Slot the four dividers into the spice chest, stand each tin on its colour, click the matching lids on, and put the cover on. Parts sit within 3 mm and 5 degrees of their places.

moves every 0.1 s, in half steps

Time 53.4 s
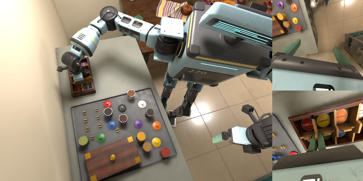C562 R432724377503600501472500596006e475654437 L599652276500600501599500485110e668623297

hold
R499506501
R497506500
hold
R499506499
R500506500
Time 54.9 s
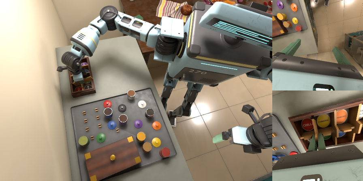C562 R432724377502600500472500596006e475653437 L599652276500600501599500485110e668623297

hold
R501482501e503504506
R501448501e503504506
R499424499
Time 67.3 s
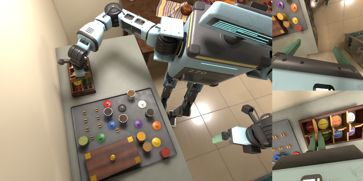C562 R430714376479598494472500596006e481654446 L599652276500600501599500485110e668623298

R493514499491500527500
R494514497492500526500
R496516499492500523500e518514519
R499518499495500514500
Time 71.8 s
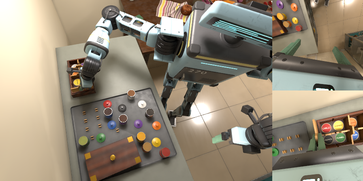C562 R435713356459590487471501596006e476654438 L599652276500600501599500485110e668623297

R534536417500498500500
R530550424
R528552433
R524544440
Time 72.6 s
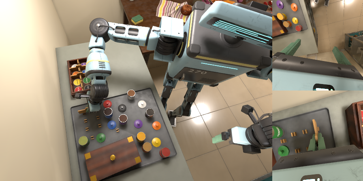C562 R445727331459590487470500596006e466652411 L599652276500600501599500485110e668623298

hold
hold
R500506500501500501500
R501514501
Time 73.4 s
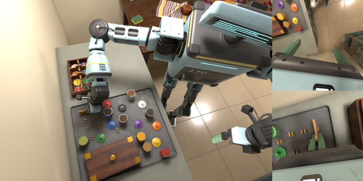C562 R445730331459590487470500596006e465652410 L599652276500600501599500485110e668623298

R500510500
R500506500
hold
hold
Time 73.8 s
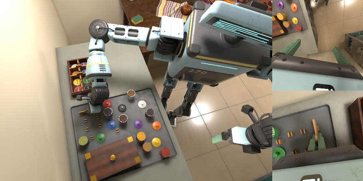C562 R445731331459590487470500596006e465652409 L599652276500600501599500485110e668623298

R500504500500500500510
R500500500500500500518
R500490500501500496500
R501478501504500490500
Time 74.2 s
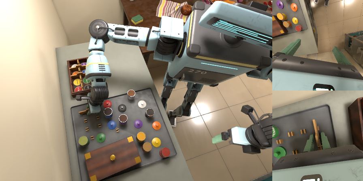C562 R445731331460591488470500595024e465652409 L599652276500600501599500485110e668623297

R503468503506500479500
R506460503510500469500
R506454503512500464500
R508450500513500463500
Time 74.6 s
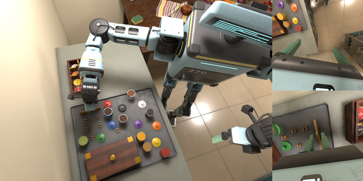C562 R447721332483598494470500595024e465651410 L599652276500600501599500485110e668623298

R509456503512500467500
R507466501510500471500
R504482501505500483500
hold
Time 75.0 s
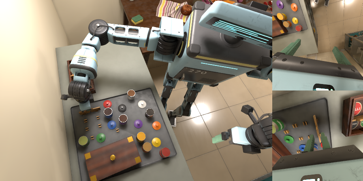C562 R448715332500600500470500595024e465650407 L599652276500600501599500485110e668623298

hold
R500500500
R500502500
R503514500
R503528500
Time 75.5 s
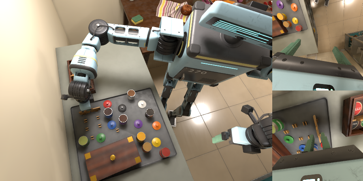C562 R448716332500600500470500595024e465650407 L599652276500600501599500485110e668623298

R503538500501502499500
R500538500
R500528500500500500500
R500516500499500501476
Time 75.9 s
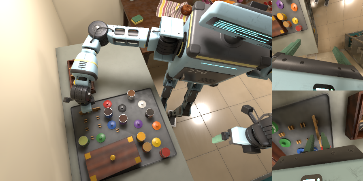C562 R448724332500600500471500596024e465650405 L599652276500600501599500485110e668623298

R500508500
R500504500500500500500
hold
hold
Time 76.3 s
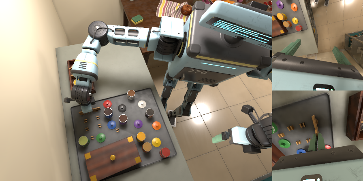C562 R448725332500600500471500596005e465651405 L599652276500600501599500485110e668623298

R500472500
R499442501
R493422513
R490422529e505508532 Le501500501
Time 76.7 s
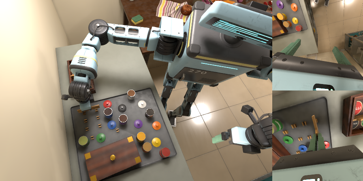C562 R448714333500600500471500596005e465650408 L599652276500600501599500485110e668623298

R479436554
R468452575
R462472590
R461486592500502500500
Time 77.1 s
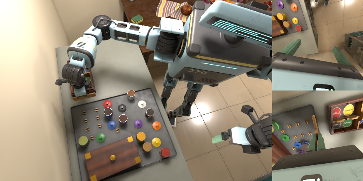C562 R442703348500600500471500596005e468653420 L599652276500600501599500485110e668623298

R462496593e525520564
R462500593e527522561
R465506587501502501500
R468510575
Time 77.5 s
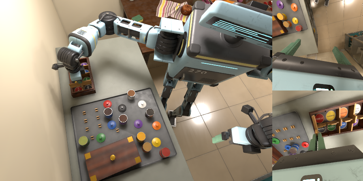C562 R434703368500600499472501596005e474657434 L599652276500600501599500485110e668623298

R476516555
R486518536
R492514517
R497504506
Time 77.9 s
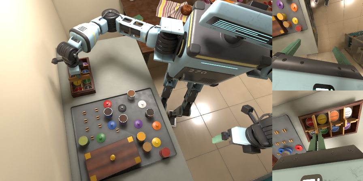C562 R431707376500600500472500596005e476657438 L599652276500600501599500485110e668623298

hold
hold
R503514500e503508503
R506528500e503510503
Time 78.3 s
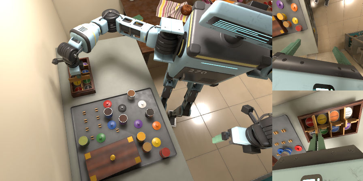C562 R431709377500600500472500596005e476658439 L599652276500600501599500485110e668623298

R504530498e503508503
R501524499
R500522500
R500518500
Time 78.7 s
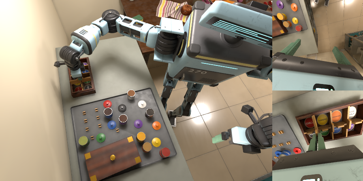C562 R431714376499600500472500596005e477659439 L599652276500600501599500485110e668623298

R501512501499500499500
hold
hold
hold
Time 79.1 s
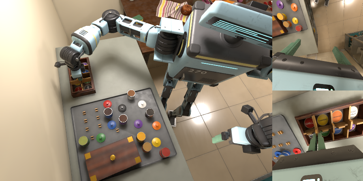C562 R431715376500600499472501596005e477659439 L599652276500600501599500485110e668623298

R501510499
R503520500
R503524500
R503524500
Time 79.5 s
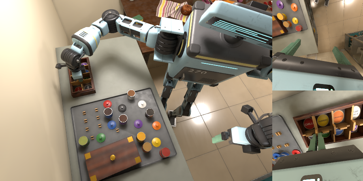C562 R431719376499600499472501596005e477659439 L599652276500600501599500485110e668623298

R503524500
R503524500e498508496
R503520500
R503514500
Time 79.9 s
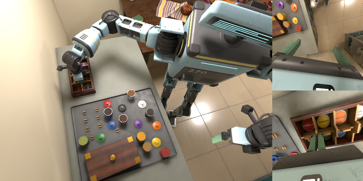C562 R431723376500600499472501596005e477660439 L599652276500600501599500485110e668623298

R503508500
hold
hold
R503508500500500500510
R503508500500500500508
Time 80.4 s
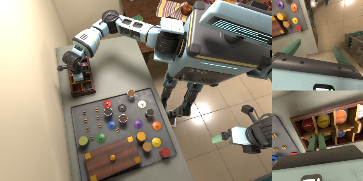C562 R431723376499600499472500596008e477660439 L599652276500600501599500485110e668623298

hold
hold
R499494499
R499472499
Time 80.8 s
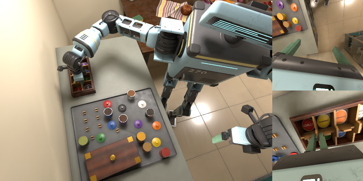C562 R431724376499600499472500596013e477660439 L599652276500600501599500485110e668623298

R504450496
R522444477e496498493
R541452456501500499540
R556468437501500499540
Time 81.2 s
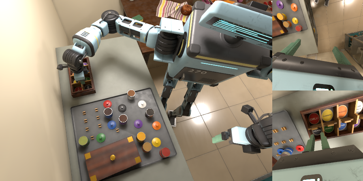C562 R437712370500600500472500596028e476659438 L599652276500600501599500485110e668623297

R566484427500500500540
R570494426500500500529e479492461
R573498425e479494458
R571500424e477490451
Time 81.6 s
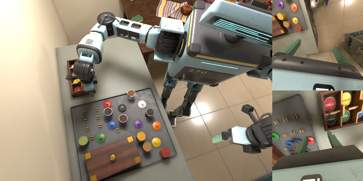C562 R452710354499600500472500596064e472657430 L599652276500600501599500485110e668623298

R570502426e477486443
R570502423e475482439
R570504426e479482431
R564506431
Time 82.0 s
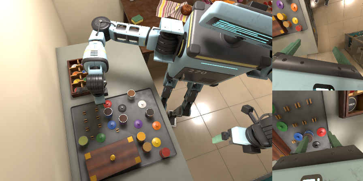C562 R467711337500600500472500596064e467653416 L599652276500600501599500485110e668623298

R556510440
R542516455
R527520471
R514512485
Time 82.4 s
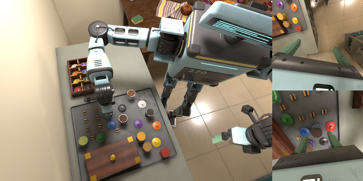C562 R475714329500600500472500596064e464650405 L599652276500600501599500485110e668623297

hold
R500500500
hold
R500504500
R500514500
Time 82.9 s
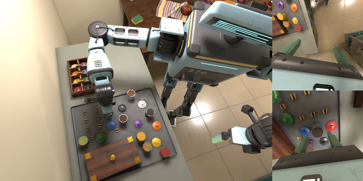C562 R476715328500600500472500596064e464650404 L599652276500600501599500485110e668623297

R503528500
R503538500
R500540500
R500528500
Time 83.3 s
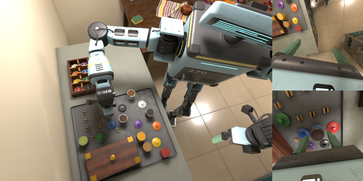C562 R476722328500600500473500596064e464651403 L599652276500600501599500485110e668623297

R500516500501500499460
R500506500500500500460
R500504500500500500460
R500502500500500500460
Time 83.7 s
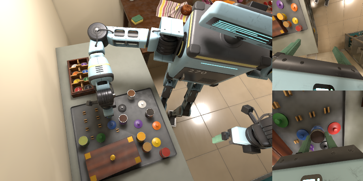C562 R476724328500600500473500596047e464651402 L599652276500600501599500485110e668623297

R500502500500498500490
R500502500500498500490
R499502501500500500490
hold
hold
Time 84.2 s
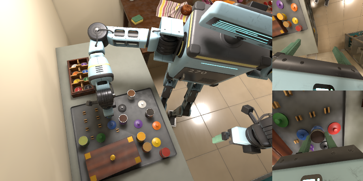C562 R476724328500600500472500596047e464651402 L599652276500600501599500485110e668623297

R500486500
R500468500
R500454500
R500446503
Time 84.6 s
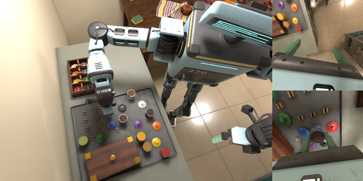C562 R476717328500600500472500596047e464650403 L599652276500600501599500485110e668623297

R491434513
R480428530
R465438555e512516560
R453456574e517528576 Le500502500
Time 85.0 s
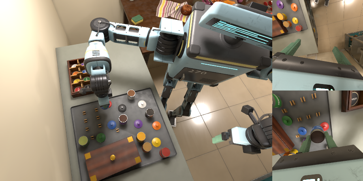C562 R470704337500600500472500596047e466652412 L599652276500600501599500485110e668623297

R449476584e522534581
R446486587
R445498591
R445498588
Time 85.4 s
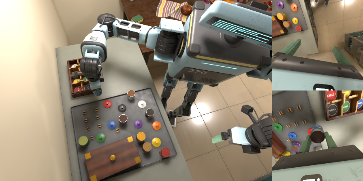C562 R459701356500600500472500596047e472658429 L599652276500600501599500485110e668624297

R445498588e533498567
R445500588e533486561
R445500588e533482556
R445500588
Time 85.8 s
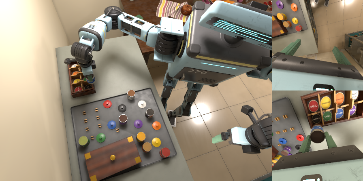C562 R447701376500600500472500596047e479657443 L599652276500600501599500485110e668624297

R445498588500500500500
R446502587e527502533
R450506579e524506528
R457510569e518506519
